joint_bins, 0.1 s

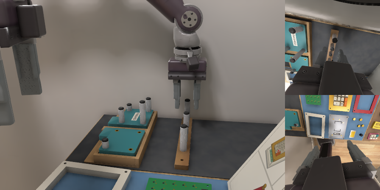R joints 6 2 31 127 0 19 -6, 306 -214 1087, 0 0 -100, 0 -100 0, 94. L joints -7 75 8 48 -1 49 83, 603 122 934, 1 1 -100, 97 -26 1, 40. Torso joints 860. Camera 456 -548 1203, 4 94 -34, 100 -5 -3

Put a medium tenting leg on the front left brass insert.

128 128 128 128 128 128 128 255 128 131 127 126 128 128 128 107 128
